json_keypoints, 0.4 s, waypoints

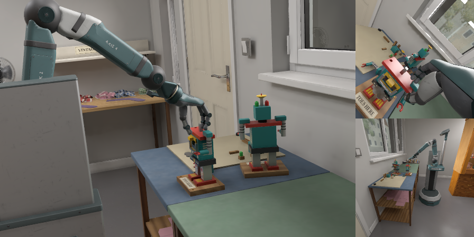R 155 -492 224, 2 -15 -99, 16 -98 15, 39, tips 15 19 125, 23 74 126, 7 74 128. Base. Camera -1096 -76 557, 94 -26 -22, -29 -95 -8
{"arm": {"points": [152.4, -473.8, 342.3, 150.3, -462.9, 219.2, 159.9, -520.8, 228.3], "thumb": [14.6, 19.4, 124.7], "index": [23.5, 73.7, 125.9], "middle": [6.6, 73.8, 127.6]}, "base": [0.0, 0.0, 0.000]}

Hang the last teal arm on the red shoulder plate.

{"arm": {"points": [152.6, -475.8, 364.5, 150.6, -463.2, 241.5, 160.5, -521.3, 249.8], "thumb": [14.7, 20.0, 124.7], "index": [23.4, 73.7, 125.9], "middle": [6.7, 74.6, 125.8]}}
